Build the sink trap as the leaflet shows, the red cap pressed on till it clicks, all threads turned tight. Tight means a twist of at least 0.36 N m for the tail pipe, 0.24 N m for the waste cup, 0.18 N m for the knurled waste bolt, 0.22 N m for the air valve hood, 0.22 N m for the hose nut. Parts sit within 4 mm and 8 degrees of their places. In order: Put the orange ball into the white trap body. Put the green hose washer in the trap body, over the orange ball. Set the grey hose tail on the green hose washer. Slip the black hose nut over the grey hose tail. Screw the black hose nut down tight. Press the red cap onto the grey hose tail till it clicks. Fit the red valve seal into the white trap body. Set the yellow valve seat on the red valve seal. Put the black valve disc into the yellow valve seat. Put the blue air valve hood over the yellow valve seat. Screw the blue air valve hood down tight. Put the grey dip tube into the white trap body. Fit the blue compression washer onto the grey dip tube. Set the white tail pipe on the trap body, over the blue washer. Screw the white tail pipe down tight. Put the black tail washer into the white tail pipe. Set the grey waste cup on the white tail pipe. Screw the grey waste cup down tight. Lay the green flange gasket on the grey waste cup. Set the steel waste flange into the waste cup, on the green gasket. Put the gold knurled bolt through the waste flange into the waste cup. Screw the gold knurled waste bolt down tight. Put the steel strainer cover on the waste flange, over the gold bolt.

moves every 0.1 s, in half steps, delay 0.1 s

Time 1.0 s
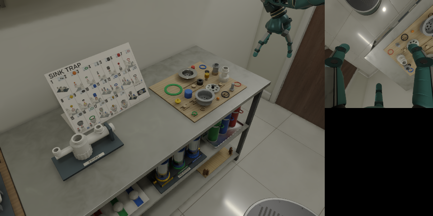C542 R620628487500600500418500557148t500416653i573542653m427542653e623550437

hold
R501504509506508500500t500506500i495497500m505497500
R505514523515520501500t500512500i490494500m510494500
R505514523514520503500t500511500i490494500m510494500
Rt500509500i491495500m509495500
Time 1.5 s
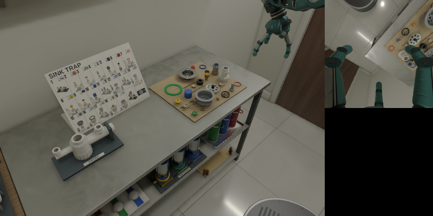C542 R621630490500600506424496564134t500425653i565538653m435538653e623552437

R501500503502502501500t500506500i491495500m509495500
Rt500505500i491495500m509495500
Rt500505500i491495500m509495500
Rt500507500i491495500m509495500
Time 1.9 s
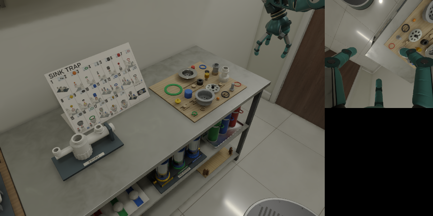C542 R621630491500600508425494566112t500433653i554531653m446531653e624553437

Rt500508500i490494500m510494500
R501502503502502501500t500508500i490494500m510494500
R502504507504506501500t500508500i490494500m510494500
R504506512508512501500t500508500i490494500m510494500
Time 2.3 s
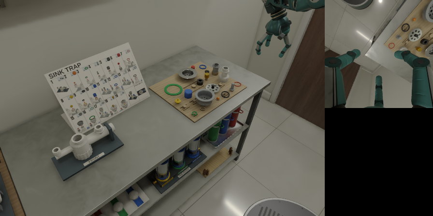C542 R621630492499600509426493567088t500443653i543525653m457525653e624552437

R506510519513520500500t500508500i489494500m511494500
R508512526516526501500t500509500i489494500m511494500
R511518529520532504500t500512500i489493500m511493500
R516518535524540504500t500512500i489493500m511493500
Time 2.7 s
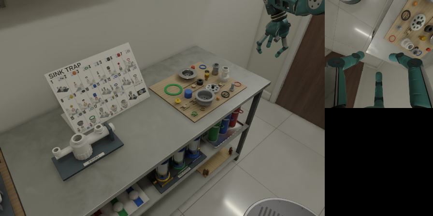C542 R623633496501598519437486577061t500454653i530517653m470517653e626557436

R522518535526546505500t500513499i488493499m512493499e518536498
R528518535525552506500t500513499i494497499m506497499e522542491
R533518532527556507500t500513500i495497500m505497500e525548489
R537518529527562509500t500512500i497498500m503498500e527550484
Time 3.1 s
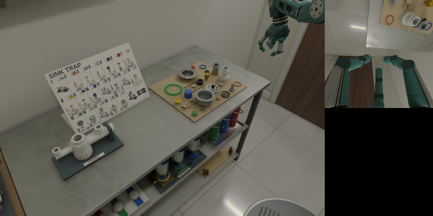C542 R628636504507593536468468589033t500470652i519511652m481511652e630564436

R541516522526568511500t500502499i495497498m505497498
R544518513525572513500t500511495i483490491m517490491
R546516503523574514500t500502500i499500500m501500500
R545518492520576517500t500509497i493496496m508496496
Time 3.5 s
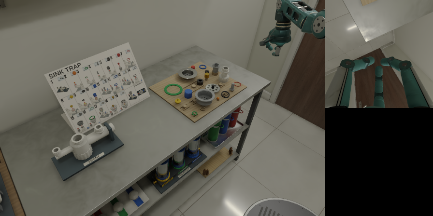C542 R637640508521586546518451585009t500482650i509505648m491505648e635576432

R544516483517578518500t500514494i486492491m514492491
R541518474512578521500t500497502i505503503m495503503
R533518465509578524500t500493504i510506505m490506505
R527518456506576525500
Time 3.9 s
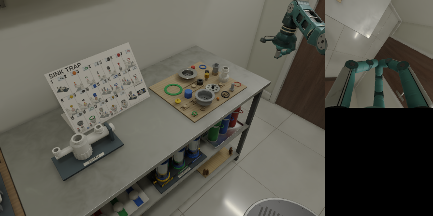C542 R646643504533586539566449555006t500486650i509505649m491505649e641588426

R519516449504572527500i505503502
R512514447499568527500
R504512444496564530500
R497508446496560530500
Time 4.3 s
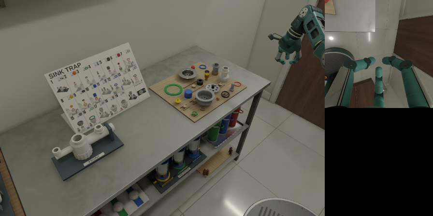C542 R650647493532592522593465511021t500481652i516509652m484509652e646598418

R492506449494554530500
R489504452493546527500
R486500453491540527500
R484498459492536525500
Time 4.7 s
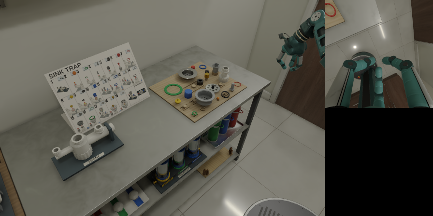C542 R648648482517598509596485476021t500481652i516509652m484509652e649606410

R484496465493530521500
R487496470492524516500
R489496477494518513500
R491496484497512509500
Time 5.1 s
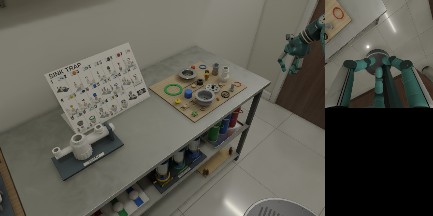C542 R644647474504600501590497457021t500481652i516509652m484509652e651610404

R494498492498506506500
R497500497
hold
R500500500
hold
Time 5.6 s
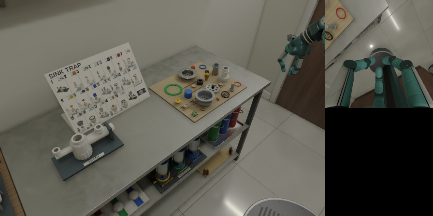C542 R643647473500600500588500453021t500481652i516509652m484509652e651611402

hold
B501500504
B504500511
B507500520
B509500528
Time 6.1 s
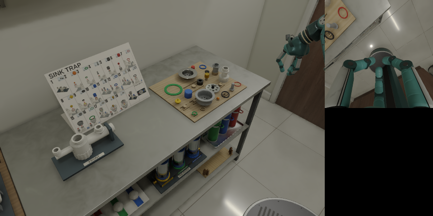C542 R640647473500600500589500455021t500481652i516509652m484509652e650611403

B512500536
R496500499 B515501543
R496500499 B517501550
B518501555
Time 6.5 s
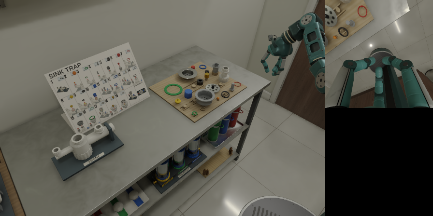C542 R620647472500600500594500465021t500481652i516509652m484509652e640611404

B521501560
B523501567
R498500499 B524502572
B525502577
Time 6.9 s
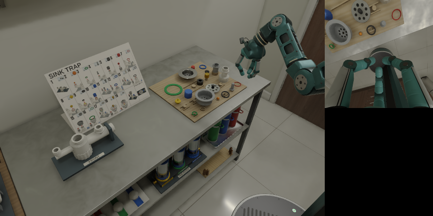C542 R589647467500600500599500483021t500481652i516509652m484509652e621611403

B527502578
B528502580
B528502583
B528502583
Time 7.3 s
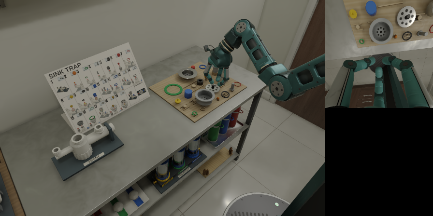C542 R551647452500600500600500507021t500481652i516509652m484509652e598611398

B529502584
R501498498 B529503584
B528503582
B527502578
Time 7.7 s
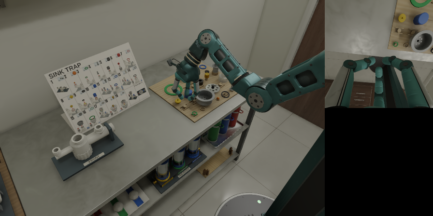C542 R516647426500600500595500532021t500481652i516509652m484509652e576611386

B526502575
B524502573
B523502570
B522502563
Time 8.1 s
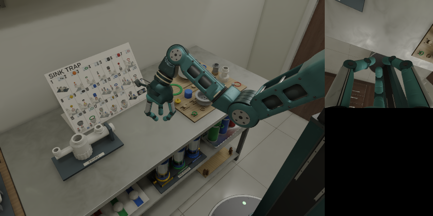C542 R492647397500600500585500553021t500481652i516509652m484509652e559611370

B520502557
B518502550
R501500503 B515501544
B513501537
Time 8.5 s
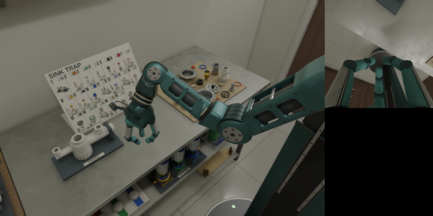C542 R478647371500600501575500566021t500481652i516509652m484509652e548611356

B510501531
B508501524
B505501515
R501500503 B502501507
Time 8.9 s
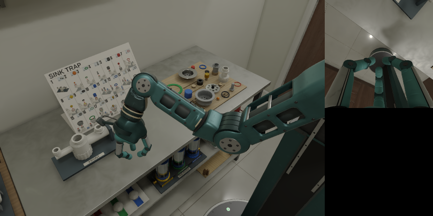C542 R473647358500600500569500572021t500481652i516509652m484509652e543611348

B501501500
B502501493
B503501486
B505501477
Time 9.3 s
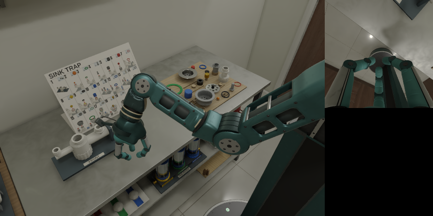C542 R473647359500600500570500572021t500481652i516509652m484509652e542611347

R500500500 B507501470
B509501463
R499500502 B510500456
B512500450
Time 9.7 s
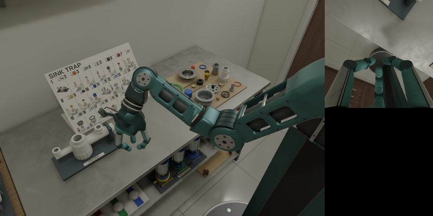C542 R472647369500600500576500565021t500481652i516509652m484509652e541611350

R499500502500502500500 B514500444
B515500438
B516500431
R500500500 B517499426
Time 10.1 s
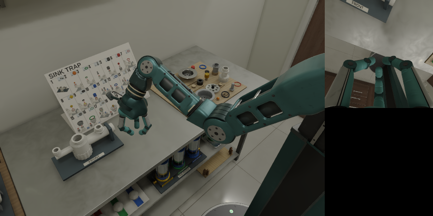C542 R474647386500600500586500552021t500481652i516509652m484509652e538611356

B518499422
B519499417
B520499415
B521499412
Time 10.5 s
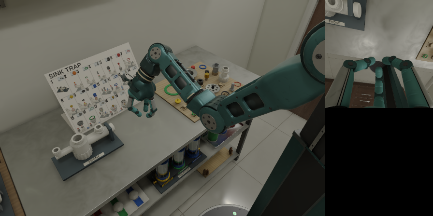C542 R480647408500600500595500532021t500481652i516509652m484509652e537611365

R500500500 B521498409
B522498406
B522498407
B522498407
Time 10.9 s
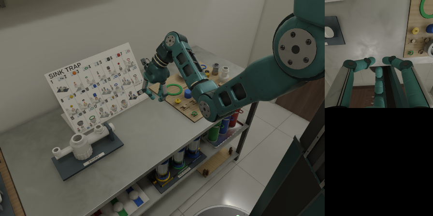C542 R493647432500600500600500507021t500481652i516509652m484509652e537611376

B522498407
B522498409
B521498410
B521498412
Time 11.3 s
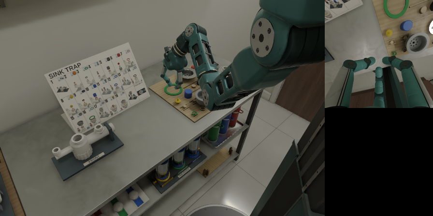C542 R512647452500600500598500482021t500481652i516509652m484509652e541611386

R502500501 B520498416
B520498419
R500500500 B518498423
B518498428
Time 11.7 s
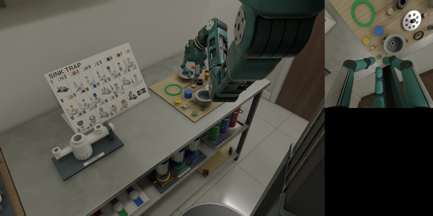C542 R534647465500600500591500459021t500481652i516509652m484509652e546611395

B516498434
B515498439
B514498445
B513499452
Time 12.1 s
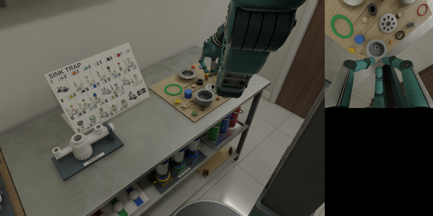C542 R554647472500600500582500442021t500481652i516509652m484509652e553611401

R498500499 B511499459
B509499464
B507499470
B506499478
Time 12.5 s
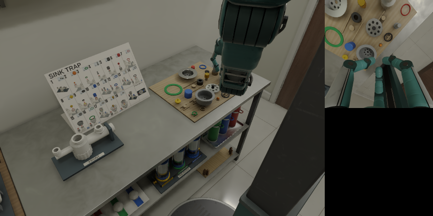C542 R566647475500600500574500433021t500481652i516509652m484509652e557611405

B504499485
R498500499 B502499491
hold
R498498499
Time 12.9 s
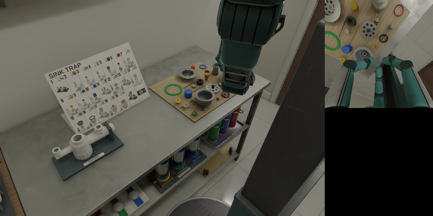C542 R571647475500600500571500430021t500481652i516509652m484509652e559611406

hold
hold
hold
R498522499 B500500500
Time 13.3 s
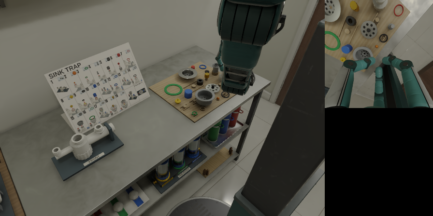C542 R571647475500600500571500430021t500481652i516509652m484509652e559611406

R494544500500498500500
R490564499
R490576499500498500500
R490586499500498500500
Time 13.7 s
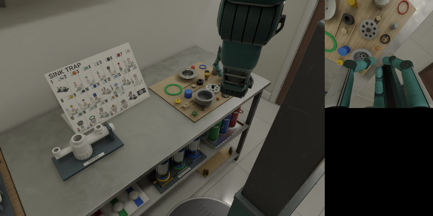C542 R569657475500600500572500430021t500481652i516509652m484509652e557613404

R490584499502498501500
R492574497502498501500
R494560498
R498542499
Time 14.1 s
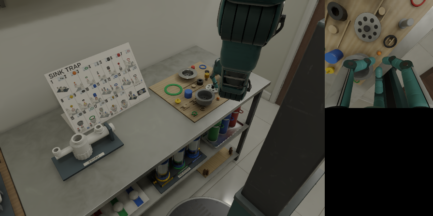C542 R567674475500600500573500432021t500481652i516509652m484509652e556614402

R498530499
R500514500
hold
hold
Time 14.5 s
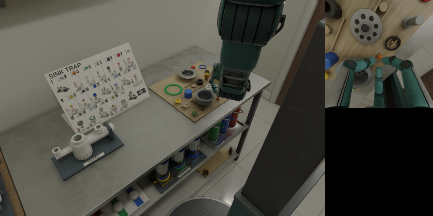C542 R567679475500600500573500432021t500481652i516509652m484509652e556614402

hold
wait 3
R501510498
R503520499498498499500
R503526499
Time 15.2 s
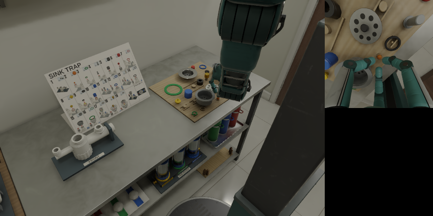C542 R567681475500600500573500432021t500481652i516509652m484509652e556615402

R502524501500500500500
R500524500
R500520500
R498516499
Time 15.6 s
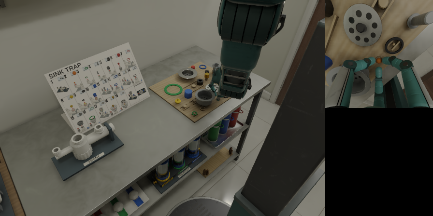C542 R568686475500600499573500432021t500481652i516509652m484509652e557614403

R500512500
R500506500
hold
hold
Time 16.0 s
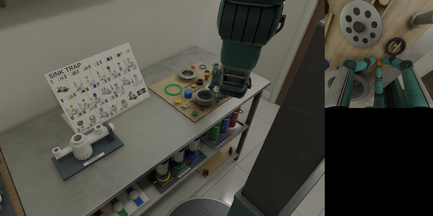C542 R567688475500600500573500432021t500481652i516509652m484509652e557613404

Rt500504500i496498500m503498500
hold
Rt500504500i496497500m504498500
Rt500504501i499500500m504498501
Rt500499500m504498500
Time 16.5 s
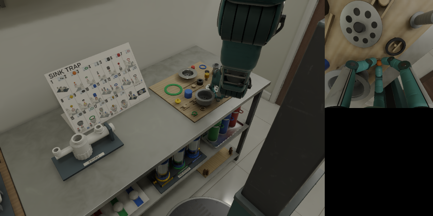C542 R568688475500600500573500432014t500485652i513508653m487507652e557613404

Rm504497500
Rt500504498i494497497m503498497
Rt500506498i493496497m504497497
Rt500505499i494497498
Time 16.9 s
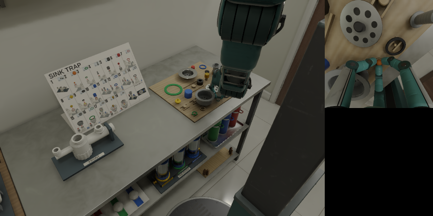C542 R567688474500600500573500432011t500486652i513508653m490506652e557613404

Rt500503499i495497498
Ri494497497
Rt500504498i494497497m504498498
Ri494497497
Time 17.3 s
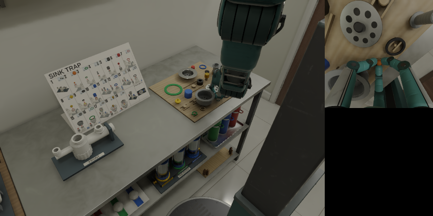C542 R568688475500600500573500432011t500486652i513507653m490506652e557613404

Ri494497497
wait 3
R500492500
R500480500
R501468498
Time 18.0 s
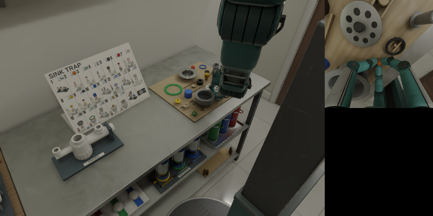C542 R567687475500600500573500432010t500487652i513507652m490506652e557613403

R500458494i493498497m504498498
R498446482i493498497m504498498
R489436471500502500500i493498497m504498498
R470436452500500500500i493498497
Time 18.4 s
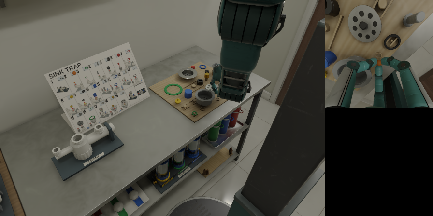C542 R567679473500600500573500432010t500487652i513507652m490506652e555615400

R452442437500496500500t500505498i492497497m505498498
R437452430498492499500i491497496m506497497
R424460430497490501500i491497496m506498497
R417468432497488501500i491497496m505498497
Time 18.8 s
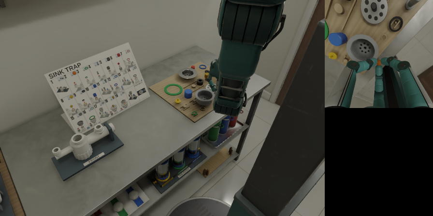C542 R558666461501600500575500434010t500487652i512507653m490506652e549621388

R417474434499484502500i491497496m505498497
R414476435500482500500i491498496m505498498
R412478436500480500500t500506497i491498496m505498498
R411480438497478501500i491498496m505498498
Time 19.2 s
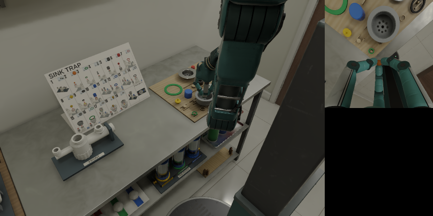C542 R541660447501600501581500442010t500487652i512507653m490506652e543625375

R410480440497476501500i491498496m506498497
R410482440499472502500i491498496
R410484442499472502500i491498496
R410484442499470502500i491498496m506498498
